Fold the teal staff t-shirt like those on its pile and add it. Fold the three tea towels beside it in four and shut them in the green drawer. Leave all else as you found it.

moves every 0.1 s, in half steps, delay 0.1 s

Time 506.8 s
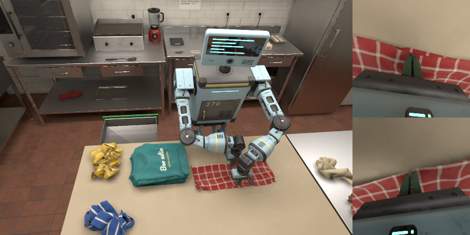C542 R597796463500600500599500513005e522740473 L602796429500600500401500488003e657715477

hold
hold
L501504499501500501505
hold
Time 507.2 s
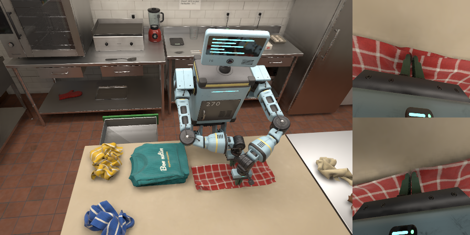C542 R597796463500600500599500513005e522740473 L601796429500600500401500488007e656715477

L501502499
hold
L500504500500500500507
hold
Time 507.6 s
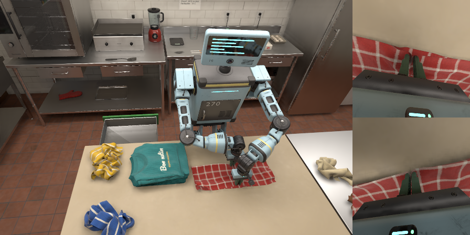C542 R597796463500600500599500513005e522740473 L602796429500600501401500488012e656715477

hold
hold
L500502500500500500506
hold
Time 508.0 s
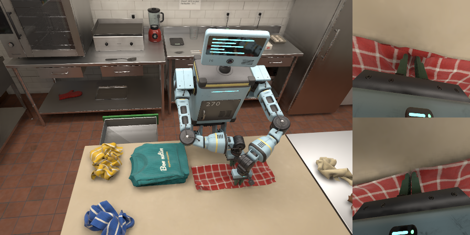C542 R597796463500600500599500513005e522740473 L601796429500600500401500488024e656715477

L503504500
hold
L500504500500500500507
hold
hold
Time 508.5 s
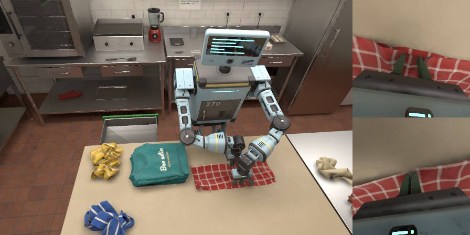C542 R597796463500600500599500513005e522740473 L601796429500600500401500488031e656715477

L501502499
L501502499500500500506
L501504499
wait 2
L500502500500500500507
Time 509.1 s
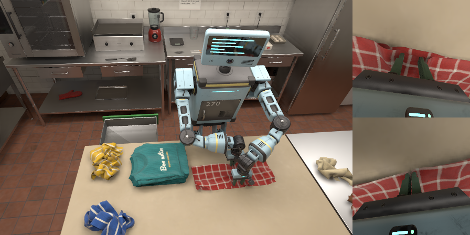C542 R597796463500600500599500513005e522740473 L601796429500600500401500488037e657715477

hold
L501504499
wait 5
L501496499
L501492499503500500500
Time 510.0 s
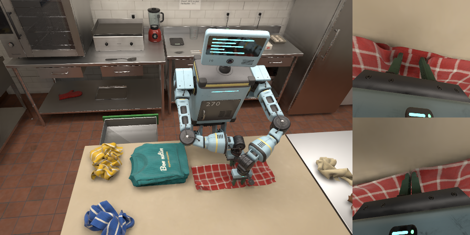C542 R597796463500600500599500513005e522740473 L601796429500600500401500488044e657715477

L503484497
L504480493504498498500
L502482486506498500500
L501488482507500501500
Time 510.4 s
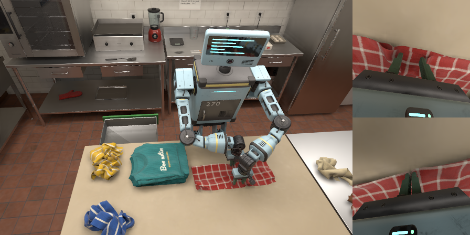C542 R597796463500600500599500513005e522740473 L602792428500600502401500487044e656713476

L502492483
L501496487503500500500
L501500493
hold
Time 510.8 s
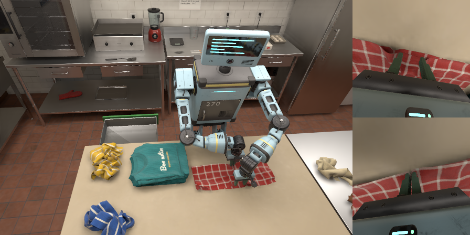C542 R597796463500600500599500513005e522740473 L602790425500600506401500487044e653713475

hold
hold
L500504500
L500508500
L499510499
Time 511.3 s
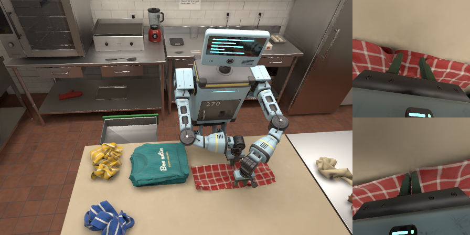C542 R597796463500600500599500513005e522740473 L602791425500600506401500487044e653713475

L500512497
L500512500
L500512500
L500512500
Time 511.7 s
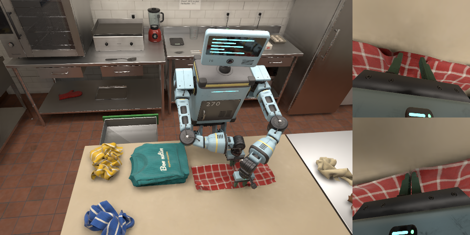C542 R597796463500600500599500513005e522740473 L602793425500600506401501487044e652714476

L501512499
L499512499499500501500
L499510499
L500510500
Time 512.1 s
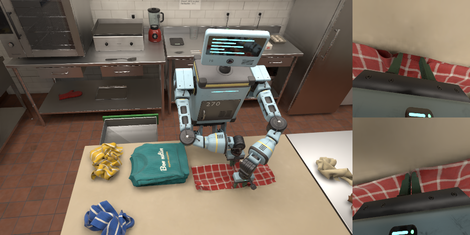C542 R597796463500600500599500513005e522740473 L602795425499600505401500487044e651716476

R500500500 L500500500
hold
hold
hold
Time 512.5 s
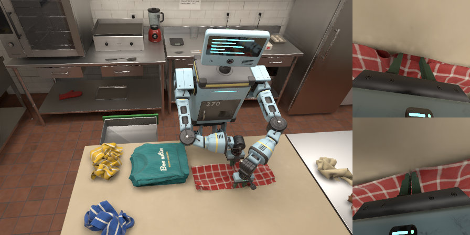C542 R597796463500600500599500513005e522740473 L602796425499600505401500487044e652716476

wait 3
L500504500
L500508500
L500510500500500500503
hold
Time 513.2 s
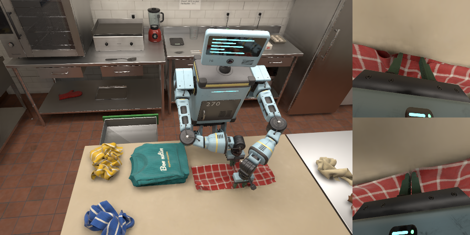C542 R597796463500600500599500513005e522740473 L602796424499600505401500487044e651716476

L501510501500500500497
hold
L501508501
L500508500500500500496
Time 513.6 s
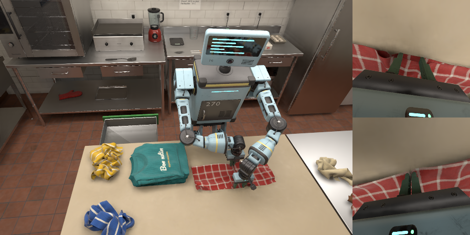C542 R597796463500600500599500513005e522740473 L602796424499600505401500487044e651716476

hold
L500506500501500501495
hold
L499508501500500500495
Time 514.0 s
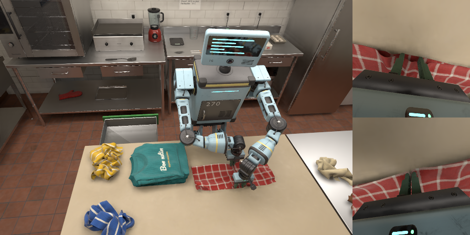C542 R597796463500600500599500513005e522740473 L602796424499600505401500487035e651716476

hold
L501506501500502500495
hold
L500508500500500500496
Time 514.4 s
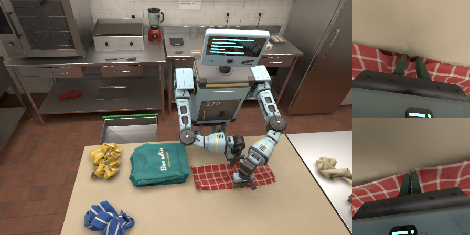C542 R597796463500600500599500513005e522740473 L602796424499600505401500488026e651716476

hold
L500508503500500500494
hold
L500508500500500500495
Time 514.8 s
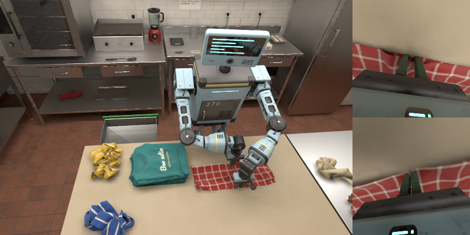C542 R597796463500600500599500513005e522740473 L602796424499600505401500488017e651716476

hold
L501508501500500500494
L501508501500500500494
hold
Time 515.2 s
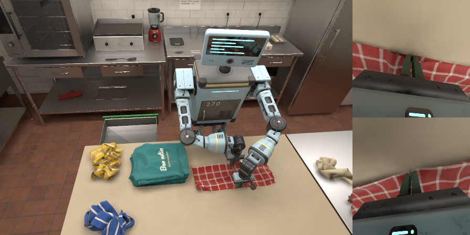C542 R597796463500600500599500513005e522740473 L602796424499600505401500488004e651716476

hold
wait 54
R501486499 L501494501
R499468499 L501476501497500500500
R500448500 L500450500494500500495
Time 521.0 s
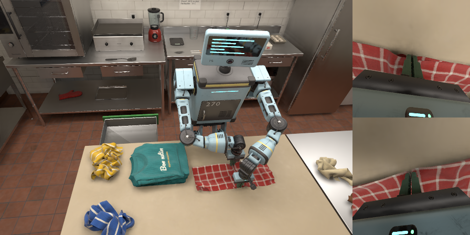C542 R597794463500600500599500513005e522740473 L602795425499600505401500488003e652716476

R500436500 L500434500494500497500
R500430500 L499430501496500499500
R499432501e501468482 L499432501497500500500
R500432500e501450473 L499432501
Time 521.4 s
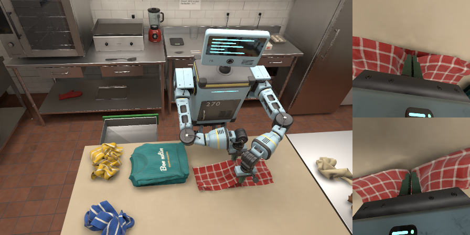C542 R597779463500600500599500513005e522735470 L602780425500600500401500488002e657708475

R500430500e499432466 L501430501
R499430501e498424468 L501430501
R499430501e498424473 L499430501
R499432501e499430477 L499430501
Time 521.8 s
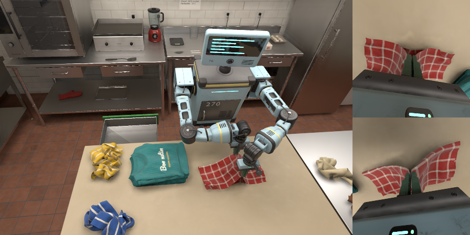C542 R597763463500600500599500513005e522722463 L602764425500600500401500488002e660700475

R500432503e501432482 L500430503
R500432503e500432486 L500432503
R499428501e500426489 L499428501
R497430503e501438493 L499430501
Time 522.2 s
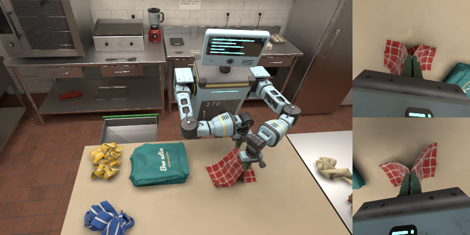C542 R597748464500600500599500513005e522706459 L602749425500600500401500488002e661692475

R497432503500498500500e500440497 L499432501500498500500
R494436500499488501500e496436499 L500436503499488499500
R487442499497476500500e490446499 L502442507497478500500
R476446499496468502500e479456499 L506446511497472500500
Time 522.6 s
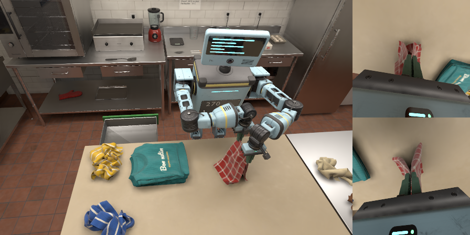C542 R595731464500600499598500522005e521689458 L602732426500600499402500479002e661682475

R465446497496466502500e468446502 L510446512496468502500
R457452495496466502500e458452504 L512450514494466500500
R456460494496464502500e456470503 L513460515494466500500
R460470493496464502500e459472505 L509472517496468502500
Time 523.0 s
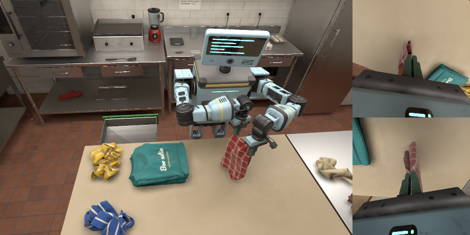C542 R588721463500600495590502544005e514681458 L604722429500600495409498458002e664677477

R463480490494466503500e461470507 L509480517496468502500
R469486489494466503500e466478507 L506484517496466502500
R474494489496466504500 L506496517497466503500
R476494485497464506500 L505494518497466503500
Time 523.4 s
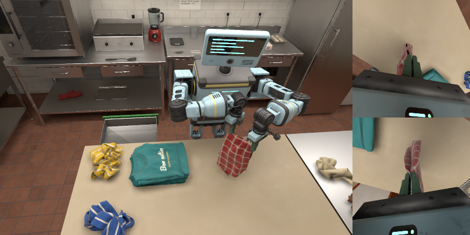C542 R580717462501600492575505566005e506675460 L606718432501600492423495436002e668674479

R476496485497464506500 L505496518499466504500
R477496486496466504500 L503496520497466506500
R478496485496466504500 L502496521496466504500
R480498484496466504500 L502496521496468504500
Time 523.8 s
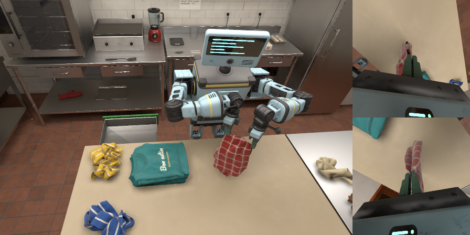C542 R575716458500599489554509584005e501676460 L607717437500599490442492419002e672673481

R480498481496466504500 L502498521497468503500
R484496479496464504500 L501498523497466503500
R485496478496464504500 L499498524496466504500
R485498478496466504500 L498498526496466504500
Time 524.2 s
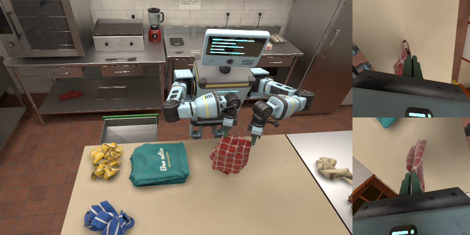C542 R571716454500599487529513595005e497677461 L607716442500599487465488407002e675672483

R487498476496466504500 L498498526497466503500
R488498475496464504500 L498500526497468503500
R489500473496466504500 L496500527497468503500e510486510
R495500479496472504500 L498500523499474504500
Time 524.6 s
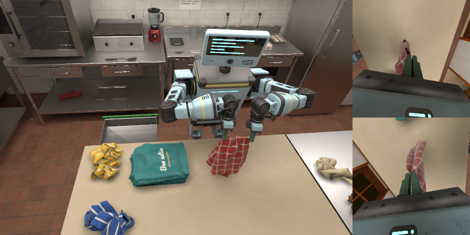C542 R568715449501599484502516599005e494678461 L606716447502599484490484402002e677670484

R497500486497480503500 L499500516497480503500
R498500493499490501500 L500500508499490501500
R498500496
hold
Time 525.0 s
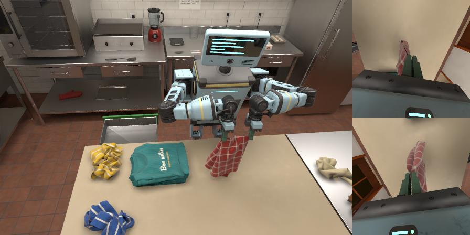C542 R567715446502598483489518598005e492679461 L606716450502599483502483401002e677668485

R500500500
hold
hold
hold
